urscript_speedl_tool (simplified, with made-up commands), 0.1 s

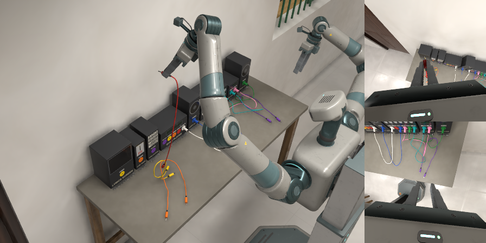R 632 1266 1738, -24 96 -11, 66 25 71, 35. L -38 895 1200, -51 84 17, 32 0 95, 11. Base. Camera 1580, 1 69 73, 100 -2 0

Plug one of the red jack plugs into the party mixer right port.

right: speedl(in_tool([0.001, 0.008, 0.002, 0.00, 0.00, 0.00]), a=5)
right: rq_move(186)
left: speedl(in_tool([-0.005, 0.012, -0.015, 0.00, 0.00, 0.00]), a=5)
left: rq_move(255)
set_base([0.000, 0.000, 0.00])
